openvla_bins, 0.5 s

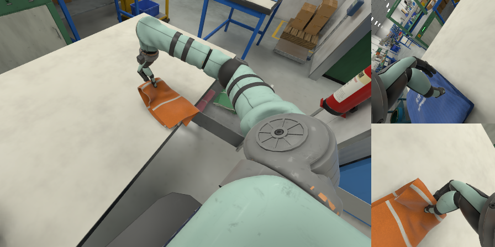R -136 -157 627, 32 73 60, -78 -15 60, 4, tips 12 26 106, 17 42 105, 4 42 106. L -445 125 216, -12 55 83, 67 66 -34, 40, tips 13 -13 104, 18 -65 105, 3 -66 105. Base. Head -43 49. Camera 1305, 13 -55 -83

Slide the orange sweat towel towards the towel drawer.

102 123 148 130 128 129 0 128 128 128 128 128 128 128 128 128 128 128 128 128 128 128 126 128 128 128 128 128 128 128 128 128 128 128 128 128 128
